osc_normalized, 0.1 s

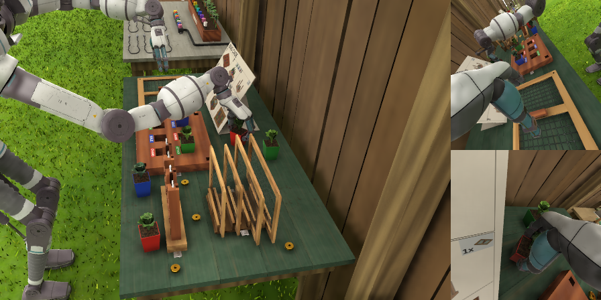R 934 -56 60, -1 1 -100, 67 -74 -1, 49, tips 21 22 153, 33 91 154, 9 91 154. L 642 454 175, 0 0 -100, -17 98 0, 119, tips 22 14 152, 30 -130 154, 6 -130 154. Base. Camera 570 -1377 939, 18 79 -58, 98 -20 3

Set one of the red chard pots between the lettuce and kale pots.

[0.000, 0.000, 0.000, 0.000, 0.000, 0.000, 0.44, 0.000, 0.000, 0.000, 0.000, 0.000, 0.000, 0.000, 0.000, 0.000, 0.000, 0.000, 0.000, 0.000, 0.000, 0.000, -1.00, 0.000, 0.000, 0.000, 0.000, 0.000, 0.000, 0.000, 0.000, 0.000, 0.000, 0.000, 0.000]
